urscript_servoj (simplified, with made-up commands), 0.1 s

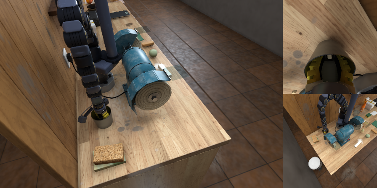R joints -42 16 -1 34 -3 0 57, 213 184 32, -2 -6 -100, -17 -98 6, 24. Camera 526 600 630, -61 -38 -70, -47 88 -7
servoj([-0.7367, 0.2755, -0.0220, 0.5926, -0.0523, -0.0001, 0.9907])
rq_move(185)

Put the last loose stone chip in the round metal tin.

servoj([-0.7373, 0.2587, -0.0196, 0.5961, -0.0527, 0.0120, 0.9870])
rq_move(190)
